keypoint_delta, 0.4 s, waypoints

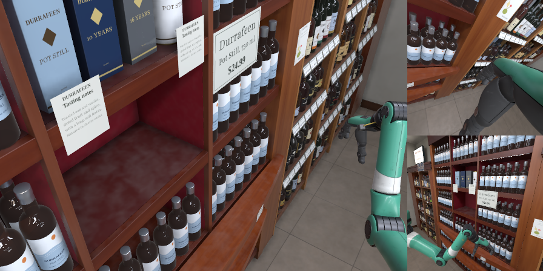R 546 876 1046, 0 100 0, -17 0 99, 119, tips 21 -14 152, 30 130 154, 6 130 155. Camera 2168, -1 62 79, 100 1 0

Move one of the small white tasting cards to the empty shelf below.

R494491495496505521494495493t500511501i500489501m500488500
